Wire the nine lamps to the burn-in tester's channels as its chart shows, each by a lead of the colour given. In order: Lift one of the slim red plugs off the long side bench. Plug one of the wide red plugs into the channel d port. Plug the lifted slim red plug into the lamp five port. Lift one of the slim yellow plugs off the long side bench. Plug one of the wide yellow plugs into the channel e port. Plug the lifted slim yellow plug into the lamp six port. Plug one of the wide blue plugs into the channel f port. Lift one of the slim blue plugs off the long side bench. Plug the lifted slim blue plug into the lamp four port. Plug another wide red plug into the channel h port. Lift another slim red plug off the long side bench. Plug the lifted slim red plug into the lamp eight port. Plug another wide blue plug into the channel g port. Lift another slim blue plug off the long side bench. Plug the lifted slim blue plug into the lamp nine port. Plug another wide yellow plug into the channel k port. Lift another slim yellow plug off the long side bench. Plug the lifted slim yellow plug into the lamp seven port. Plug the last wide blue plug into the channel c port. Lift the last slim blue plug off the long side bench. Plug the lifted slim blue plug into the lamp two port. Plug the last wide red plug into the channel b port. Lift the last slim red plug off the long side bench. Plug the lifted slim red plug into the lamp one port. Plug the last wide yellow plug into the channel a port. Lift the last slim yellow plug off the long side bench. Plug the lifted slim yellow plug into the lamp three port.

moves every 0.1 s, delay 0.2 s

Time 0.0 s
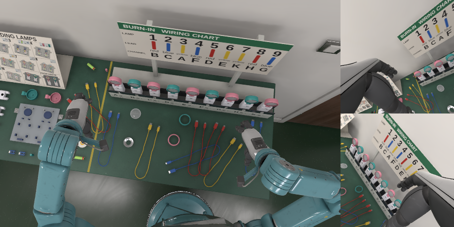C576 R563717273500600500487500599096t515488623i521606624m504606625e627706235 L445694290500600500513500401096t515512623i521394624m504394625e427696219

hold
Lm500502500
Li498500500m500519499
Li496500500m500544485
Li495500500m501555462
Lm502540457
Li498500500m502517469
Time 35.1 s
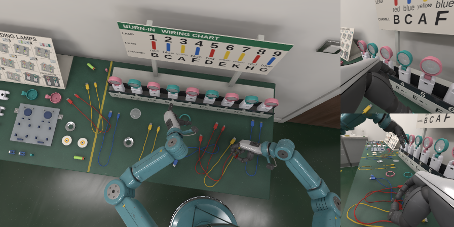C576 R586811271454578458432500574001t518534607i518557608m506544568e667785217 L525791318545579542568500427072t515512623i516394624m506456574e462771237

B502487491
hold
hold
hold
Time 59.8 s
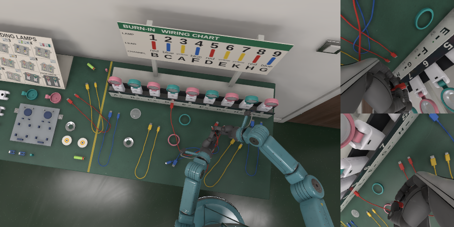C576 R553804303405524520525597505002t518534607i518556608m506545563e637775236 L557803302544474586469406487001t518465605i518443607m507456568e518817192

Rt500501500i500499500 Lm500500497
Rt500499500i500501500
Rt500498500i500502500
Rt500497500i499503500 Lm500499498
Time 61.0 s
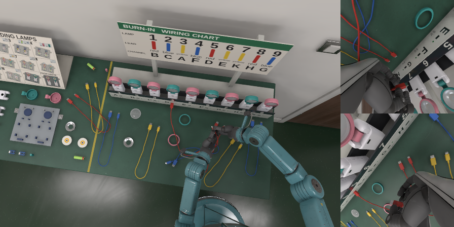C576 R553804303405524520525597505014t518528606i517569607m506543573e637775236 L557803302544474586469406487001t518465605i518443607m507455563e518817192

hold
Ri499499501
R501500500 L499500502500500502500t501489495i503512493
R503499499i500499501 L497499503499501505500t502483491i504518489
R509498497i500498500m500500501 L494499504498502509500t502482490i504518488
R519496495 L491498506498503516500t502481489i504519487
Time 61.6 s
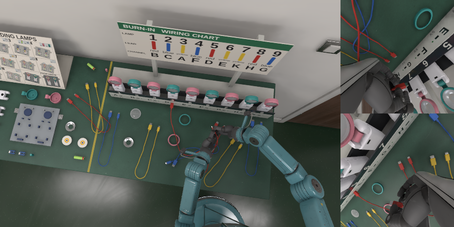C576 R554804303405524520525597505013t518528606i517568608m506543574e638775236 L556803303546476586472405488001t518465605i518443608m507455563e518817193

R529495495 L488499508497505522500
R536495495 L486498509496505525500
R534497495 L485498509495505526500e479491533
R526499496 L485498509495505526500e479488534
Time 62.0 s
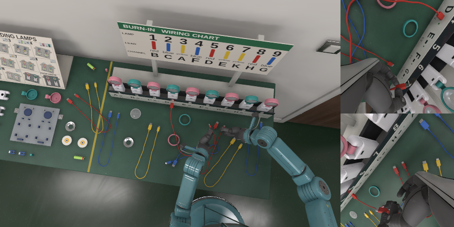C576 R565802301405524521525597505012t518528606i517566608m506543574e648777233 L552803306555494583500400493000t517465605i519443608m507455563e512815203

R516499498 L485498509496505526500
R507499499 L485497509496505527500e494488529
L486497509495505527500e501488528
L488498509495505526500
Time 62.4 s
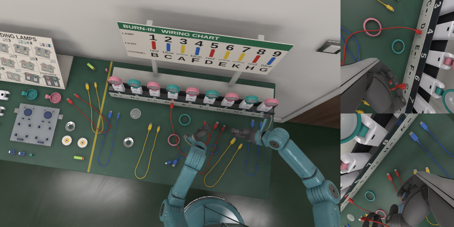C576 R572802300405524520525597505012t518528606i517566608m506543574e654778231 L545803309558522578538408497000t517465605i519443608m507455563e505810216

L487498509496505526500
L486498509496505526500
L487498509495505526500
L488498509495505527500
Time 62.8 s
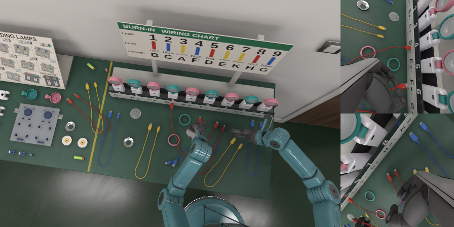C576 R572802300405524520525597505012t518528606i517566608m506543574e654778231 L539803313550548572571429498000t517465606i519443608m507455563e503804227

L488498509496505527500e492482522
L489499509496505526500e493482520
L488499509496505526500
L489499509496506526500
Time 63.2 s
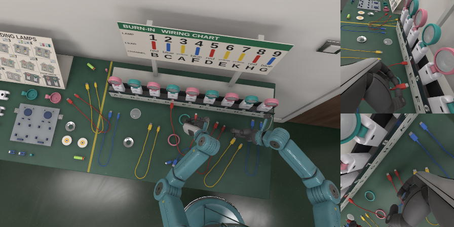C576 R572802299405524520525597505012t518528606i517566608m506543574e654778231 L534803316534567566591458496000t517465606i519443608m507455563e501798235

L490500510496505525500
L491501511496504522500
L493503513497503517500
L497506516498502511500
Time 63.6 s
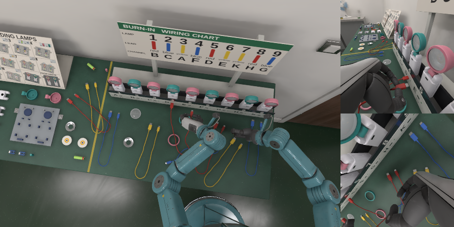C576 R572802300405524520525597505012t518528606i517566608m506543574e654778231 L529803320511579560599494490001t517465606i519443608m507455563e500791241

L501507516499502505500
L502505512
L501503507
hold
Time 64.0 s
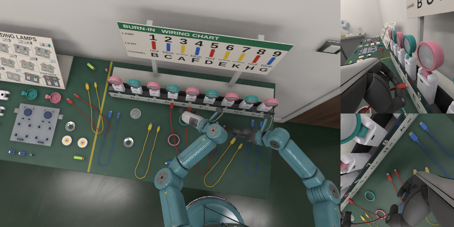C576 R572802300405524520525597505012t518528606i517566608m506543574e654778231 L527806326502582557599507487001t517465606i519443608m507455563e503788245

Lt504481489i504520485
hold
hold
hold
